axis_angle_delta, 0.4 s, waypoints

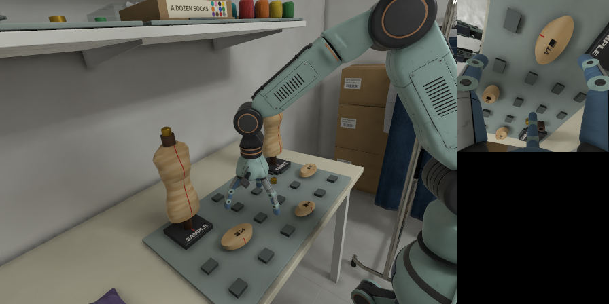R 366 244 139, 2 0 -100, 100 5 2, 142, tips 0 -81 146, 70 41 146, -70 40 147. Base. Camera -63 650 569, 72 -55 -41, -64 -76 -10

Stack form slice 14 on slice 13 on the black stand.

position: -2.5 6.7 -5.9; rotation: -0.07 0.95 -0.31 3.2; thumb: 0.0 0.1 0.0; index: -0.1 0.0 0.0; middle: 0.0 0.0 0.0
base: 0.0 0.0 0.0
